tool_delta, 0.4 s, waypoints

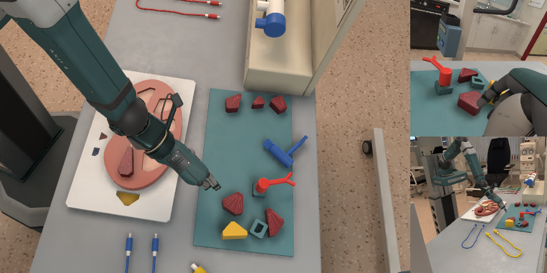R 42 738 271, 38 91 17, 58 -10 -81, 41, tips 15 8 124, 15 85 126, 6 43 75. Camera 1664, 5 90 44, 100 -5 0

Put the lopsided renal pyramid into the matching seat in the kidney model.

R540657536488511506499t500500500i500500500m500500500
